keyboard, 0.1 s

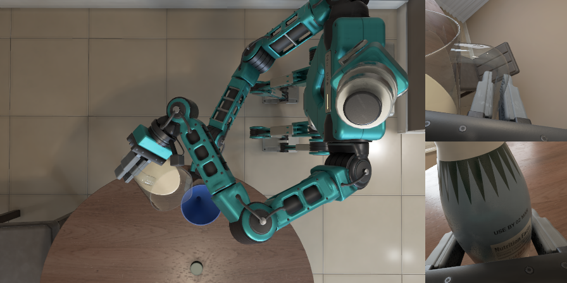R -39 1130 -165, -19 35 -92, -98 0 20, 83. L -212 828 -67, -69 19 -70, -59 -70 40, 14. Camera 1249, 0 100 1, 100 0 0

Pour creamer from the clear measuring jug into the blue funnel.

R> x5 L> d5 r7 s5 i1 j1 x14
